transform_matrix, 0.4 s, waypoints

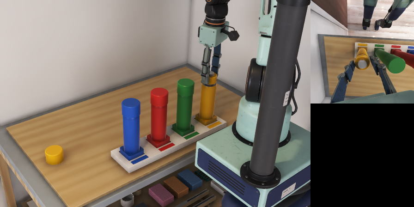R 385 -166 222, 0 0 -100, -31 95 0, 57. Base. Camera -491 762 864, 67 -53 -52, -61 -79 1
matrix: -0.950 -0.311 0.002 0.385 -0.311 0.950 0.002 -0.166 -0.002 0.001 -1.000 0.222; gripper: 0.057
base: 0.000 0.000 0.000

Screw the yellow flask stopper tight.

matrix: -0.379 -0.926 0.000 0.385 -0.926 0.379 0.002 -0.166 -0.002 0.001 -1.000 0.221
